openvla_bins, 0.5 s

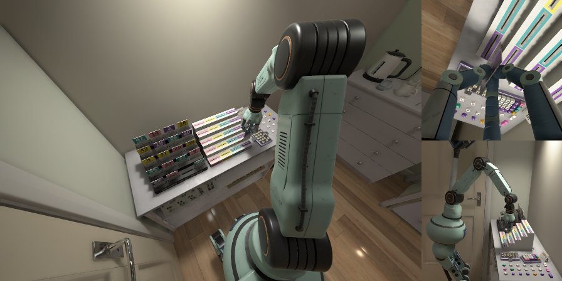R 210 -51 779, 2 64 77, -48 -66 57, 0, tips 0 -9 146, 6 5 144, -6 5 144. Base. Head -29 52. Camera 1525, 0 -62 -79

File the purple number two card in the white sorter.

129 146 144 124 129 127 1 128 128 128 128 128 128 128 128 128 128 128 128 128 128
